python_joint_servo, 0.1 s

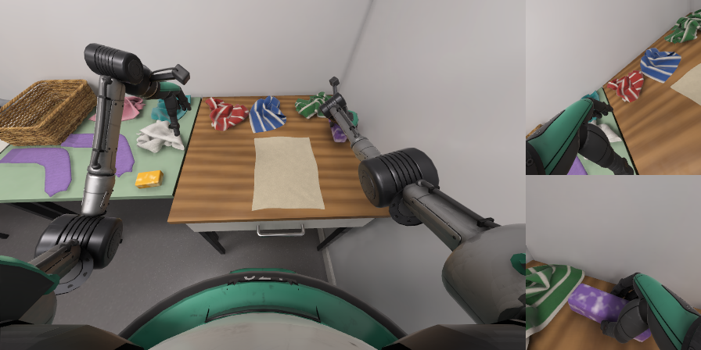R joints 58 6 -19 31 -25 -67 117, 709 -330 845, 47 -1 -88, -2 -100 0, 42, tips 15 18 124, 21 75 126, 4 75 125, -13 75 121, -27 86 109. L joints 34 24 -9 108 22 -96 15, 545 243 1007, 0 0 -100, -100 0 0, 96, tips 15 12 123, 21 -106 124, 4 -106 125, -13 -107 122, -28 -104 102. Torso joints 302. Base. Head 0 52. Camera 105 0 1346, 57 0 -82, 0 -100 0
right.servo_j([1.016, 0.101, -0.339, 0.538, -0.430, -1.164, 2.047])
right.gripper.move(0.042)
right.move_thumb(0.015, 0.018, 0.124)
right.move_index(0.021, 0.075, 0.126)
right.move_middle(0.004, 0.075, 0.125)
right.move_ring(-0.013, 0.075, 0.121)
right.move_little(-0.027, 0.086, 0.109)
left.servo_j([0.586, 0.412, -0.155, 1.889, 0.385, -1.679, 0.264])
left.gripper.move(0.096)
left.move_thumb(0.015, 0.012, 0.123)
left.move_index(0.021, -0.106, 0.124)
left.move_middle(0.004, -0.106, 0.125)
left.move_ring(-0.013, -0.107, 0.122)
left.move_little(-0.028, -0.104, 0.102)
torso.move(0.302)
base.move(0.000, 0.000, 0.000)
head.move(-0.001, 0.900)

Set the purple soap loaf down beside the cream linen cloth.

right.servo_j([0.923, 0.133, -0.322, 0.790, -0.408, -1.287, 1.966])
right.gripper.move(0.027)
right.move_thumb(0.017, 0.048, 0.116)
right.move_index(0.020, 0.055, 0.121)
right.move_middle(0.004, 0.068, 0.124)
right.move_ring(-0.012, 0.072, 0.121)
right.move_little(-0.027, 0.087, 0.109)
left.servo_j([0.584, 0.413, -0.154, 1.891, 0.385, -1.679, 0.264])
